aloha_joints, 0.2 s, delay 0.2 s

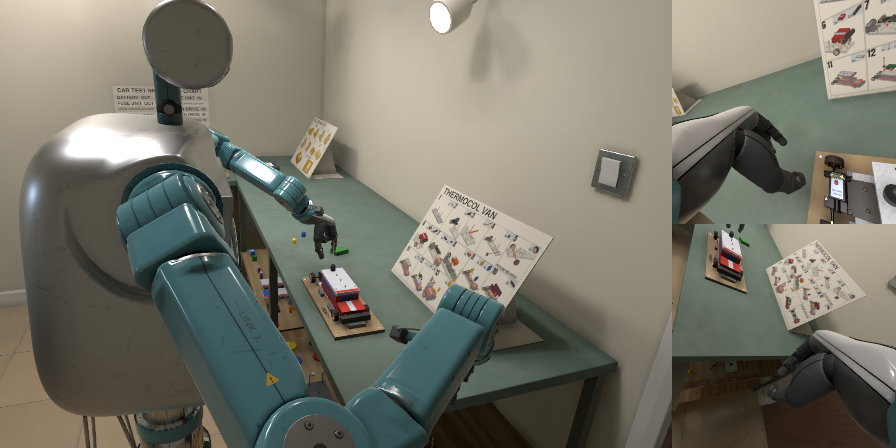R joints 33 63 -35 113 74 -60 -11, 447 -273 113, 0 0 -100, 69 72 0, 8, tips 16 30 124, 15 63 125, 7 44 75. L joints 58 78 -81 125 26 -66 110, 432 373 78, 15 -17 -97, -75 -66 0, 32, tips 15 -15 124, 15 -79 126, 6 -44 74. Torso joints 362. Base. Camera 77 -756 600, 30 89 -35, 95 -30 4
[1.004, 1.360, -1.410, 2.175, 0.460, -1.160, 1.924, 0.33, 0.015, -0.015, 0.124, 0.015, -0.079, 0.126, 0.006, -0.044, 0.074, 0.584, 1.091, -0.603, 1.968, 1.285, -1.047, -0.200, 0.09, 0.016, 0.030, 0.124, 0.015, 0.063, 0.125, 0.007, 0.044, 0.075, 0.362, 0.000, 0.000, 0.000]

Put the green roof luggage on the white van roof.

[1.085, 1.251, -1.418, 2.032, 0.553, -1.387, 2.028, 0.33, 0.015, -0.015, 0.124, 0.015, -0.078, 0.126, 0.006, -0.044, 0.074, 0.584, 1.091, -0.604, 1.966, 1.286, -1.047, -0.201, 0.08, 0.016, 0.030, 0.125, 0.016, 0.064, 0.125, 0.007, 0.044, 0.075, 0.362, 0.000, 0.000, 0.000]
